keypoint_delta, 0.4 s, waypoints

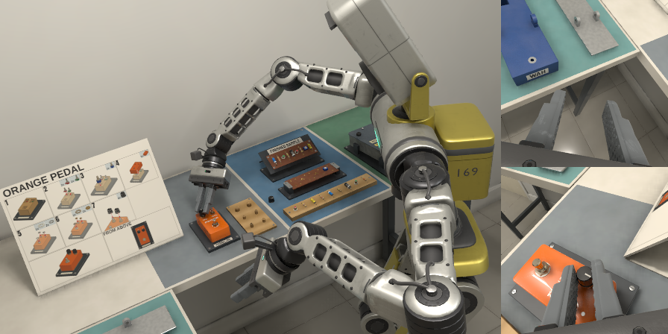R -264 910 1251, -29 59 -75, -93 0 36, 16. L -135 820 830, -72 68 14, 19 0 98, 39. Base. Camera 982, -7 53 84, 99 14 0

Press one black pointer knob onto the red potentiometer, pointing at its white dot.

R500513500485500505514500494 L500500500 B500500500
